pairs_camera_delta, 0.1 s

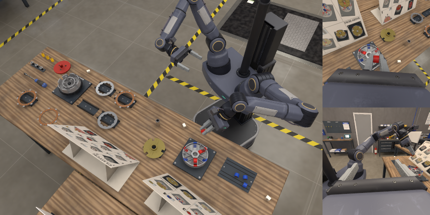R 177 -240 1392, 77 54 -33, -63 62 -46, 110. L 206 110 1227, -57 60 55, -31 -79 53, 17. Base. Camera 1329, -7 -54 -84

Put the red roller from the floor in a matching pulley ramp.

R: position x=+0 y=+0 z=+0 rotation rx=-0.1 ry=-0.1 rz=+0.0 | L: position x=-18 y=+18 z=+11 rotation rx=+1.0 ry=+7.0 rz=+7.1 grip=-5
